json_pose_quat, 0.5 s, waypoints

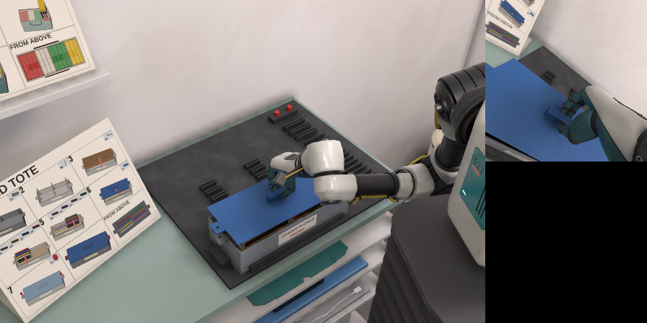R 294 -386 140, 4 -7 -100, 43 -90 8, 10, tips 16 34 124, 24 60 125, 6 59 125, -11 43 56, -22 42 51. Base. Camera 532 561 1106, -11 -74 -67, -99 16 -1
{"arm": {"position": [0.294, -0.386, 0.140], "rotation": [0.038, 0.974, 0.223, 0.010], "gripper": 0.010, "thumb": [0.016, 0.034, 0.124], "index": [0.024, 0.060, 0.125], "middle": [0.006, 0.059, 0.125], "ring": [-0.011, 0.043, 0.056], "little": [-0.022, 0.042, 0.051]}, "base": [0.000, 0.000, 0.000]}

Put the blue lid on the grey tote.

{"arm": {"position": [0.293, -0.384, 0.137], "rotation": [0.035, 0.974, 0.223, 0.005], "gripper": 0.000, "thumb": [0.017, 0.060, 0.114], "index": [0.022, 0.048, 0.121], "middle": [0.005, 0.046, 0.119], "ring": [-0.011, 0.044, 0.055]}}
